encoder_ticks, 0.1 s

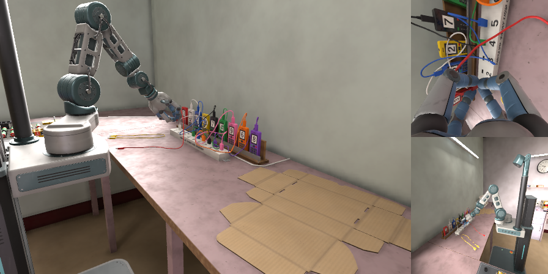R joints -64 46 11 140 10 -13 -122, 555 227 112, 68 4 -73, -56 67 -48, 5, tips 0 -15 153, 7 0 151, 0 9 153, -23 0 158. Torso joints 574. Base. Camera -42 -921 416, 54 79 -30, 83 -56 1
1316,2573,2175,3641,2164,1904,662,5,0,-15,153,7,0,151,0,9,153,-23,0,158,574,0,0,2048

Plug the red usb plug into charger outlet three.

1301,2571,2171,3646,2176,1906,677,0,0,4,142,-17,0,132,0,-18,131,18,0,129,574,0,0,2048
